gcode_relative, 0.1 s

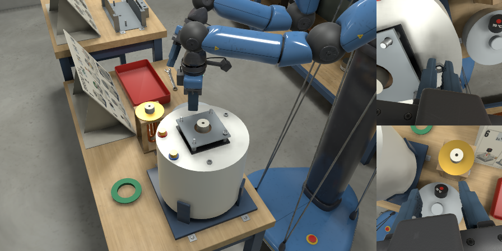R 464 -322 1013, 51 15 -85, 28 -96 0, 56. L 512 -154 998, -1 0 -100, -58 -82 0, 12. Base. Camera 955 526 1691, -38 -61 -69, -85 52 1

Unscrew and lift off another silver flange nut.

T2 G91 G1 X-3.5 Y-1.4 Z-4.2 A0.0 B0.0 C-7.5 S0.0
